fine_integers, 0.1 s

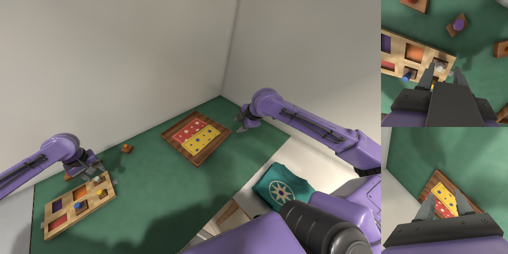R 465 -384 185, 41 -5 -91, -89 20 -41, 49. L 490 293 75, 3 2 -100, 50 -87 0, 48. Base. Camera 126 -25 618, 66 -22 -72, -32 -95 0
46480,-38442,18540,-17658,21912,-4302,4862,48976,29283,7473,-30279,-8092,-540,4817,0,0,0

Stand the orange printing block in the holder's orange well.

46529,-38511,18486,-17674,21906,-4294,4862,54337,25241,8959,-30468,-6873,-1297,4817,9,0,-3
